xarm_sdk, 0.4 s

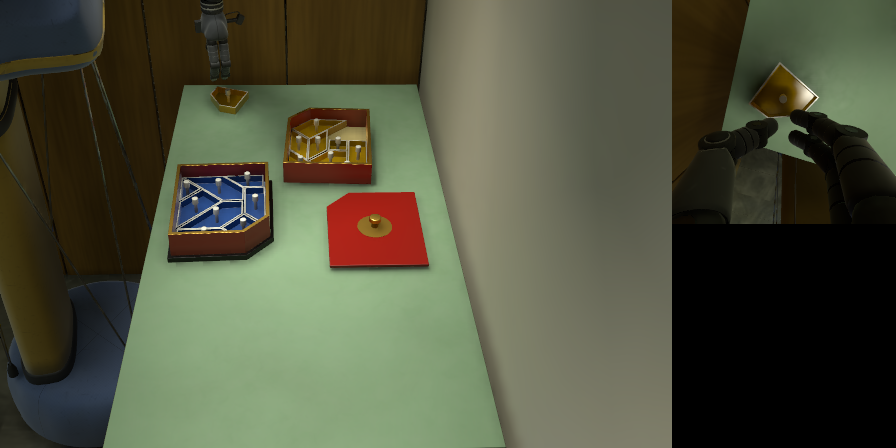R 438 242 909, 0 0 -100, 10 -99 0, 14, tips 0 -19 177, 15 17 178, -15 17 178. Base. Camera 291 -1763 1955, 19 76 -62, 97 -23 2
arm.set_servo_cartesian([438.0, 242.2, 908.9, -179.9, -0.1, 5.9])
arm.set_gripper_position(78)
arm.move_thumb(0.0, -19.2, 177.1)
arm.move_index(15.2, 17.2, 178.0)
arm.move_middle(-15.2, 17.2, 177.9)
base.move(0.0, 0.0, 0.0)

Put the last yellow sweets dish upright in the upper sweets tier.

arm.set_servo_cartesian([454.6, 248.6, 868.8, -180.0, 0.1, 5.3])
arm.set_gripper_position(76)
arm.move_thumb(0.0, -19.1, 177.1)
arm.move_index(15.2, 17.3, 177.9)
arm.move_middle(-15.2, 16.4, 178.2)
